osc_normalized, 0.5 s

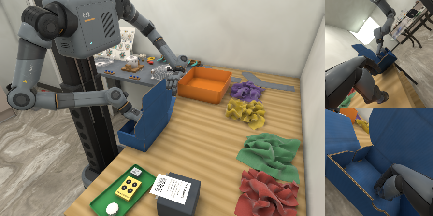R 367 -97 19, 3 2 -100, 98 19 4, 0, tips 16 43 122, 24 51 125, 6 49 124, -13 52 121. L 376 204 70, 18 -45 -88, -2 89 -46, 59, tips 16 -9 123, 27 -85 125, 6 -85 124, -16 -85 121. Base. Camera 827 -689 639, -42 72 -55, 88 48 -4

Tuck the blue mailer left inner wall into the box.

[0.000, 0.000, 0.000, 0.000, 0.000, 0.000, 1.00, 0.000, 0.000, 0.000, 0.000, 0.000, 0.000, 0.000, 0.000, 0.000, 0.000, 0.000, 0.000, 0.009, -0.343, 0.086, -0.149, 0.007, 0.011, -0.24, 0.000, 0.000, 0.000, 0.000, 0.000, 0.000, 0.000, 0.000, 0.000, 0.000, 0.000, 0.000, 0.000, 0.000, 0.000]
